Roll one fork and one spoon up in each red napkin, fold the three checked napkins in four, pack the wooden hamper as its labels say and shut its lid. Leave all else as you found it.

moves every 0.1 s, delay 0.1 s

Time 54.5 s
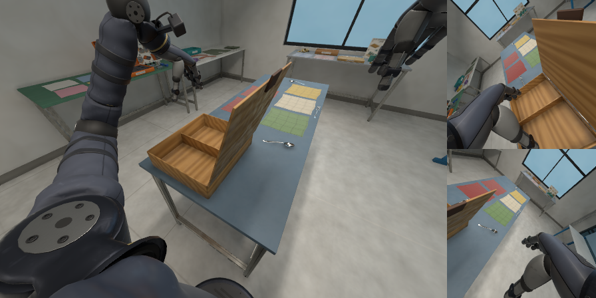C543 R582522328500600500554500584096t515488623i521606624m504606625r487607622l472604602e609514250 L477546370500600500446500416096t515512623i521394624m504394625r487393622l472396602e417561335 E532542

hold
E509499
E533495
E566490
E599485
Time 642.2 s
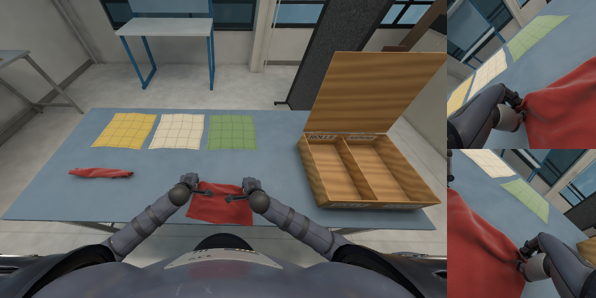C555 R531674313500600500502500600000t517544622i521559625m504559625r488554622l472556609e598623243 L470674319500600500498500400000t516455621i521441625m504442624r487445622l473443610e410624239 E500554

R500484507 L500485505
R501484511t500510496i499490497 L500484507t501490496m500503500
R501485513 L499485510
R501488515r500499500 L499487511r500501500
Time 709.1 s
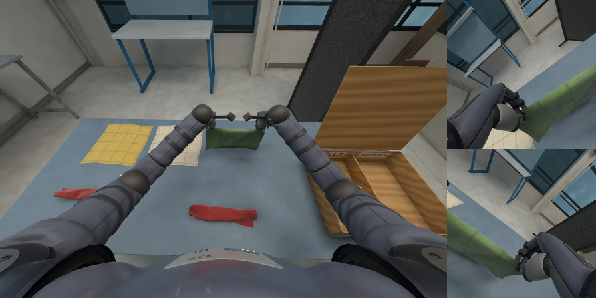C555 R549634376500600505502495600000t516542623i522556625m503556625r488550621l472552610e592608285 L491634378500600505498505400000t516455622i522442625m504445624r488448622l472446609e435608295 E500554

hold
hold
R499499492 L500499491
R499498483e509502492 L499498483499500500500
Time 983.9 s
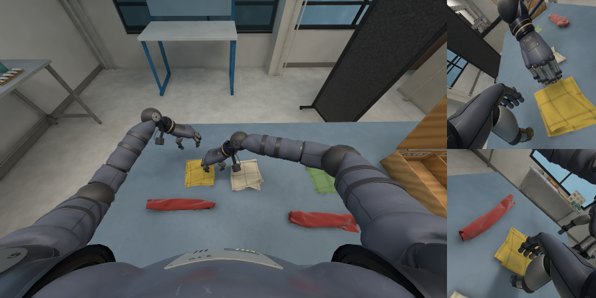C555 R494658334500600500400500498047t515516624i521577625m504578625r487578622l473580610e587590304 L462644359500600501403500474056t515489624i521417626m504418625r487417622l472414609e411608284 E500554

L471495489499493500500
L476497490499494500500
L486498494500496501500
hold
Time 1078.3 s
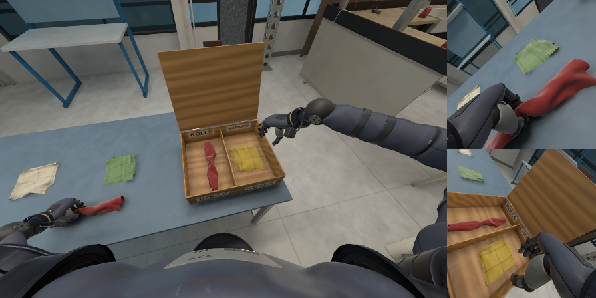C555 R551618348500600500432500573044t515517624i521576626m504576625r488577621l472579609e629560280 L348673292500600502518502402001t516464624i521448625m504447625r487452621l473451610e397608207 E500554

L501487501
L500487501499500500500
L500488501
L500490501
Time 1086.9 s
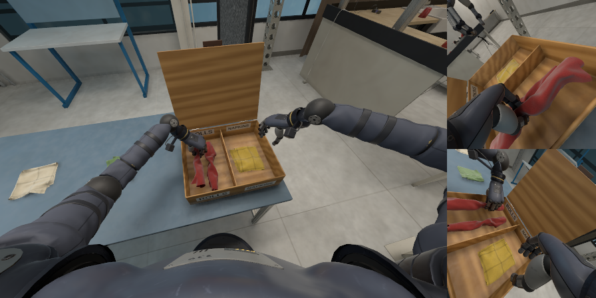C555 R551618348500600500432500573044t515517624i521576626m504576625r488577621l472579609e629560280 L474656353493600498400493503001t516463624i521448626m504447625r487453621l473451610e416606289 E500554

L499517499500500502500
L499517499
L500516500500500501500
L500515500500500501500
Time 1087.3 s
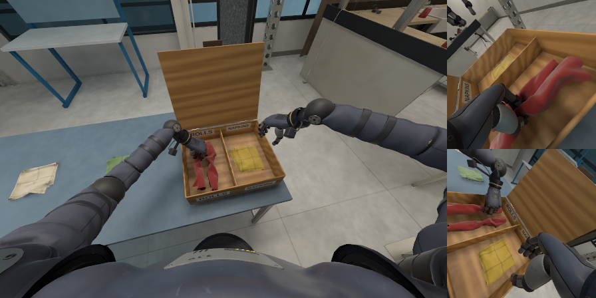C555 R551618348500600500432500573044t515517624i521576626m504576625r488577621l472579609e629560280 L473664353490599498401490503001t516463624i521448626m504447625r487453621l473451610e418608289 E500554

L500514500500500501500
L499513499500500501500
L499511499
L499509499500500501500
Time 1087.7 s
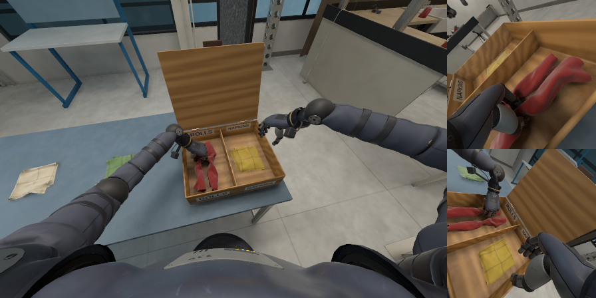C555 R551618348500600500432500573044t515517624i521576626m504576625r488577621l472579609e629560280 L473670353489599497401489503001t516463624i521448626m504447625r487453621l473451610e420609289 E500554

L500505500
hold
hold
hold
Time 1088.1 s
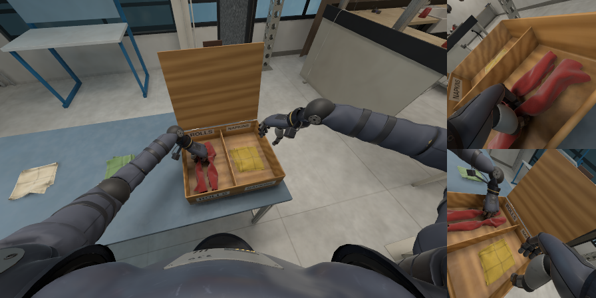C555 R551618348500600500432500573044t515517624i521576626m504576625r488577621l472579609e629560280 L473672353488599498401488503001t516463624i521448626m504448624r487453621l473451610e421609289 E500554

hold
Lt500489497i499507497m500501499r500498500l499498500
Lt500496499i499500499m500497500r500493501l499493500
Lt499502501i500493500m500493501r500489501l499488500
Lt499504501i500493500m500493501r500489500l500491500
Lt499505501i500493500l500494500
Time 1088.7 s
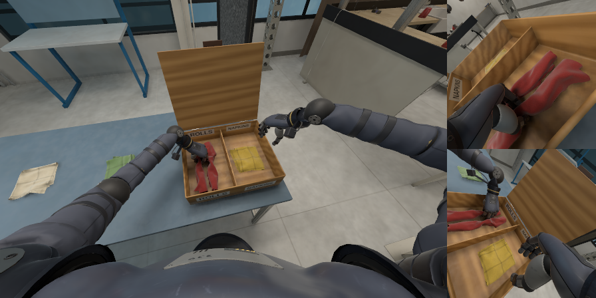C555 R551618348500600500432500573044t515517624i521576626m504576625r488577621l472579609e629560280 L473672353488599498401488503004t516463624i521445626m504444625r487446622l472444610e421609289 E500554

Li500496499l501496500
Lt500501500i500499500
Lr500499500
L500499500t500505500i500495500m500494500r500494500l500494500
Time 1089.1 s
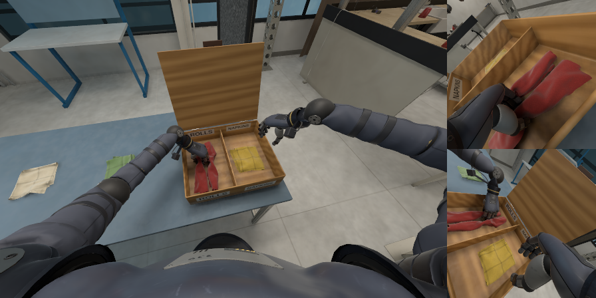C555 R551618348500600500432500573044t515517624i521576626m504576625r488577621l472579609e629560280 L473672353488599497401488503014t515468625i521438625m504439626r487439621l472438610e421609289 E500554

Lt500501500i500500499m500499500r500499500l500499500
Lt500508500i500493500m500492500r500492500l500492500
L500499500t500509500i500491501m500491500r500491500l500491500
Li500492500r500491500
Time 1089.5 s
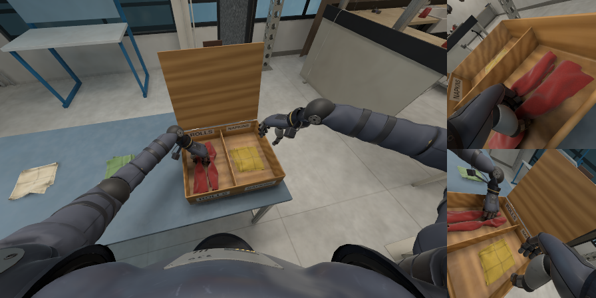C555 R551618348500600500432500573044t515517624i521576626m504576625r488577621l472579609e629560280 L473672353488599497401488503021t515471625i521436625m504435626r487436621l473433610e421609289 E500554

hold
hold
Lr500499500
Lr500499500
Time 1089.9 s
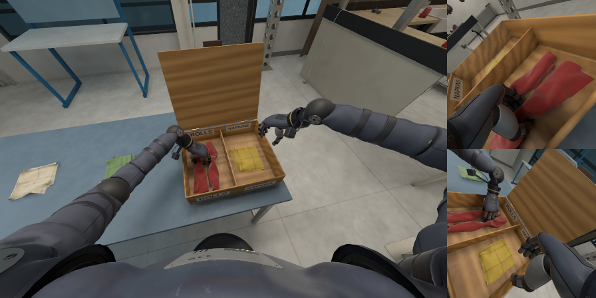C555 R551618348500600500432500573044t515517624i521576626m504576625r488577621l472579609e629560280 L473672353488599497401488503036t515479625i521428625m504427626r487427621l473425610e421609289 E500554

hold
Lt500505500i500495501m500495500r500493500l500495500
L500499500t500501500i500499501m500499500r500497500l500499500
L500498500t500506500i500493500m500494500r500491500l500494499
L500497500
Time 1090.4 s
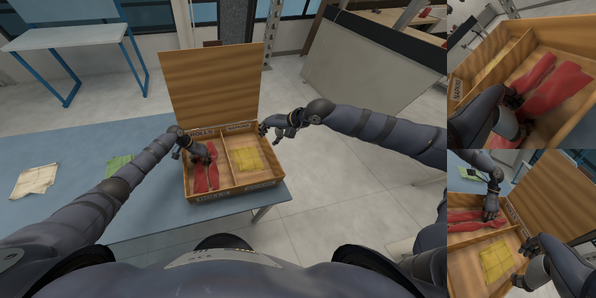C555 R551618348500600500432500573044t515517624i521576626m504576625r488577621l472579609e629560280 L473672353488599497401488503042t515482625i521425626m504424626r487423621l473422610e421609289 E500554

L500493500r500497500
L500489500i500499500r500501500
L501485500
L501482500
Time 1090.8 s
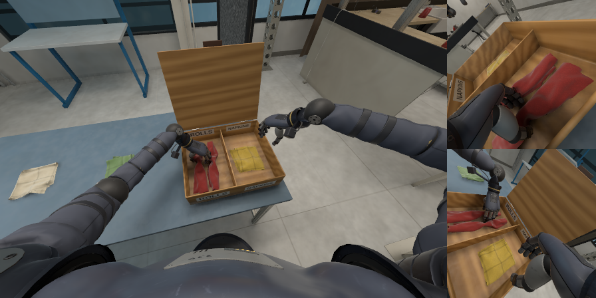C555 R551618348500600500432500573044t515517624i521576626m504576625r488577621l472579609e629560280 L473669353488599498401488503051t515486625i521420626m504420626r487418621l473418609e420608289 E500554

L500479500
L500476500
L500473500500500499500
L499470499500500498500i500501500m500501500r500501500
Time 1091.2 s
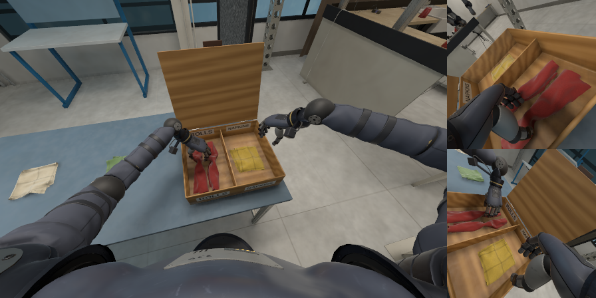C555 R551618348500600500432500573044t515517624i521576626m504576625r488577621l472579609e629560280 L473660353488599498401488503051t515486625i521420626m504420626r487419622l473418609e417607290 E500554

L497467496500500497500
L494465493501500496500t500499500i500502500r500502500l500501500
L490464491501500495500i500501500m500501500
L488465489501501495500t500498500i500502500m500502500l500502500
